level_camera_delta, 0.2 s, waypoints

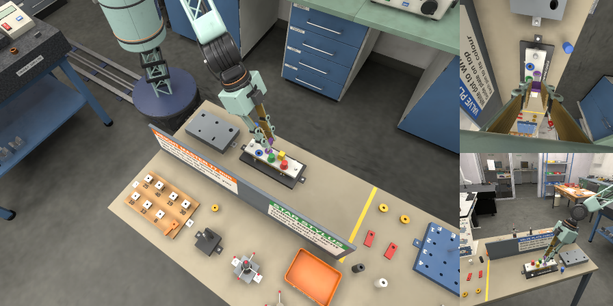R 78 805 508, 39 88 -27, 57 0 82, 25. Base. Camera 930, -6 87 49, 100 6 0

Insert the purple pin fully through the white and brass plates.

R499507500500500500490 B500500500
